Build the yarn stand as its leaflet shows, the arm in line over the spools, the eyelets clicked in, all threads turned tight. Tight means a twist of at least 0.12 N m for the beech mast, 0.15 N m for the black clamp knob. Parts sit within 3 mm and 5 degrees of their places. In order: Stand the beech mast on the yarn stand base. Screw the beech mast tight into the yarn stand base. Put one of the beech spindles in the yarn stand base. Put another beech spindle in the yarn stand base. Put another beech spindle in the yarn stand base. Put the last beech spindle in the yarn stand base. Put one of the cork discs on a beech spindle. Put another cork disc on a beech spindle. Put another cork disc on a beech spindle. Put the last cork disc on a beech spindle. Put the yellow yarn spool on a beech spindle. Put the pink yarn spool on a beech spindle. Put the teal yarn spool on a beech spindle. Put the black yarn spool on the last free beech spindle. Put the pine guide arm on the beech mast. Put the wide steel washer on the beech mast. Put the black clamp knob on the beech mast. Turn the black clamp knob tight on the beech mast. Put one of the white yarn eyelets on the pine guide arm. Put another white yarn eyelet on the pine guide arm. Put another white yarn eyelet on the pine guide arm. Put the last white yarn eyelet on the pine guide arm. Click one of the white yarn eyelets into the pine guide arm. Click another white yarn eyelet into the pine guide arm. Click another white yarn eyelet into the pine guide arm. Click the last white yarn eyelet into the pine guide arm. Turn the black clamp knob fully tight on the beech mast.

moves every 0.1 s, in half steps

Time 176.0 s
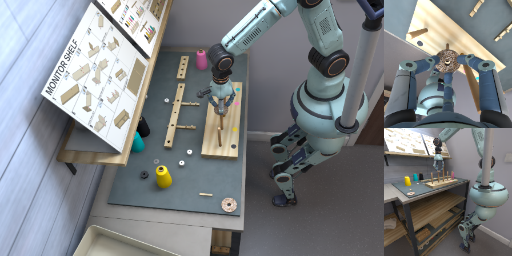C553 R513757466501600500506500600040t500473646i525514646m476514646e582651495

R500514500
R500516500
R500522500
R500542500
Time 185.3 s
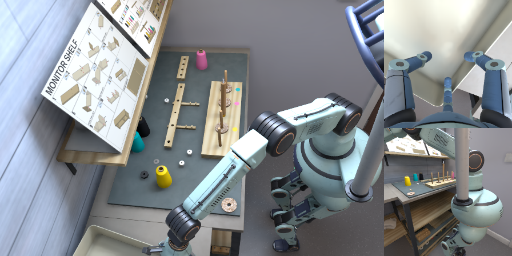C553 R464781321477596481532525591071t500456647i537522646m462521647e543693384

R501500540500492500500
R502500543500492500500
R501500545500490500500
R499500544500490500500
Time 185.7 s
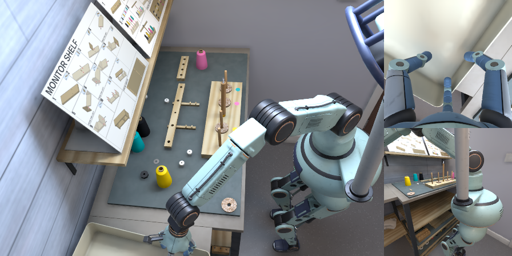C553 R465781329478596480526526593071t500456647i537522646m462521647e543687390

R499500544500490500500m500502500
R500500542500490500500
R499500544503490499500
R500500542500490500500m500503500
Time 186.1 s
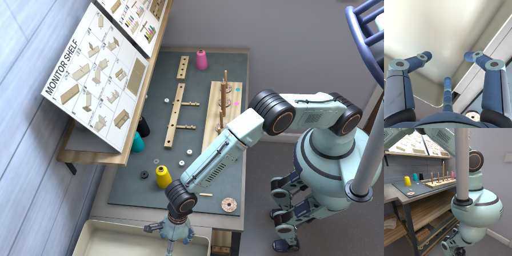C553 R464781338480596479519525595071t500456647i537522646m462521647e543683395

R499500544500492500500
R499500544500492500500
R498500541500490500500
R498502537500492500500
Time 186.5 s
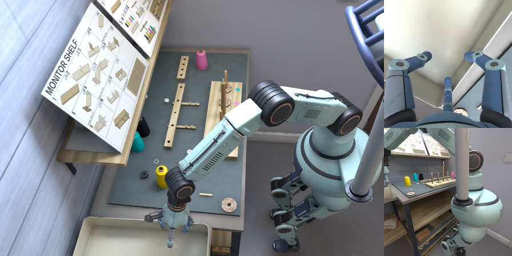C553 R464781349482596477512526596071t500456647i537522646m462522647e543680400

R499500521
R499500506500498500500
hold
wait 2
Rm500499500
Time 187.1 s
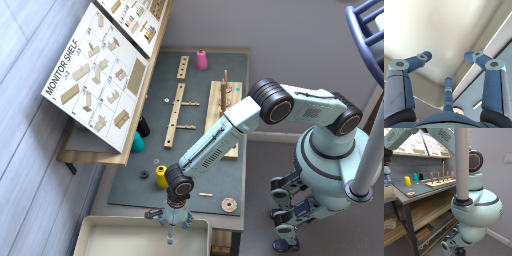C553 R464781351482596477511526596072t500456647i537522646m462523647e543679402

R501492498
R500480496
R499464493
R500450491
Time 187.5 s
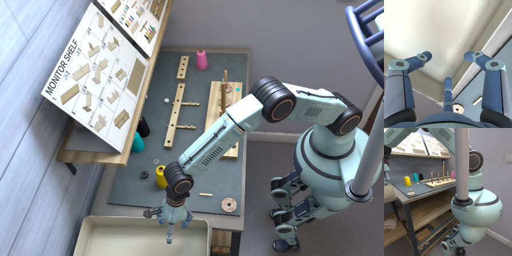C553 R464776350482596477511526596072t500456647i537522646m462522647e544678402

R505448494
R515458505503502499500
R535470524504504500500
R560478542504504500500
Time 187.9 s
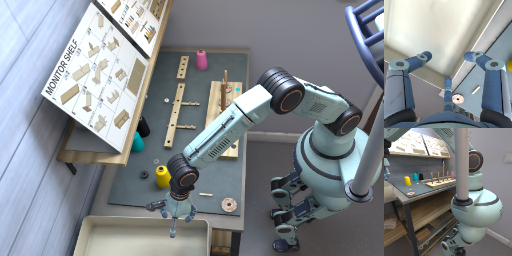C553 R469767352481596479513524596072t500456647i537522646m462522647e549672404

R578494551507504499500
R586512552508504497500
R587528546510504494500
R582538542511502492500
